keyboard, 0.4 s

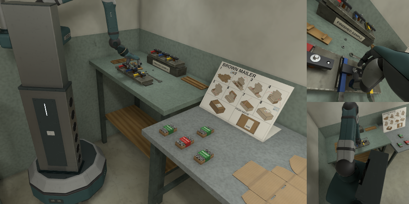R -106 628 1547, 7 100 1, 97 -7 24, 13, tips 17 27 107, 18 66 108, 6 43 72. Base. Camera 1536, 2 50 87, 100 -4 0

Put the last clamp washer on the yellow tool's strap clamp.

> r14 w7 q1 x1 middle 0 0 1
